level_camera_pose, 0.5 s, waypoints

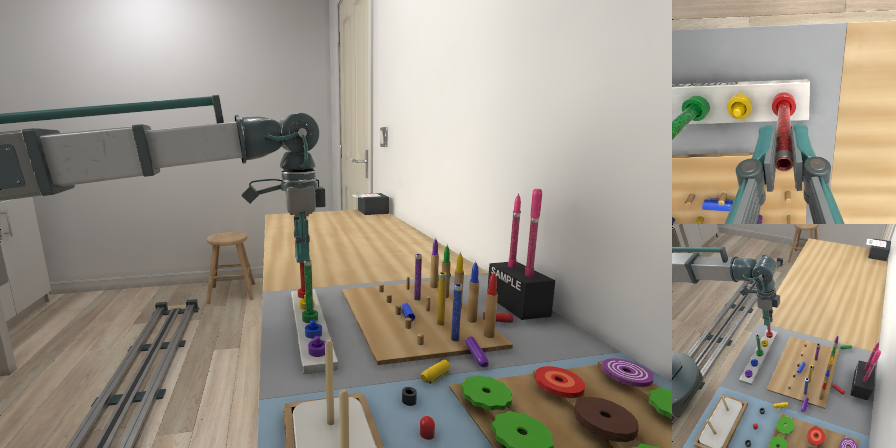R -70 217 704, 0 100 0, -18 0 98, 11. Base. Camera 1141, 0 22 98, 100 2 0
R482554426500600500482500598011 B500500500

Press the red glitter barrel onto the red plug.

R482554426500600500482500598023
